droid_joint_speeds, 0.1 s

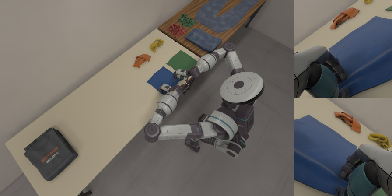R joints 118 53 -90 134 44 -84 85, 634 -119 821, 3 0 -100, 100 -1 3, 25, tips 22 38 151, 30 81 153, 6 85 153. L joints 127 51 -101 134 45 -80 89, 633 107 821, 3 0 -100, -100 1 -3, 24, tips 22 -39 151, 30 -82 153, 6 -84 153. Torso joints 291. Base. Camera 314 772 2178, 27 -33 -90, -74 -67 2

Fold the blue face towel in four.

[0.00, 0.00, 0.00, -0.01, 0.00, 0.01, -0.01, 0.84, 0.000, 0.000, 0.000, 0.000, 0.000, 0.000, 0.000, 0.000, 0.000, -0.01, 0.00, 0.00, -0.03, 0.00, 0.02, -0.02, 0.84, 0.001, -0.015, -0.001, 0.000, 0.013, 0.002, 0.000, 0.000, 0.000, 0.000, 0.000, 0.000, 0.00]
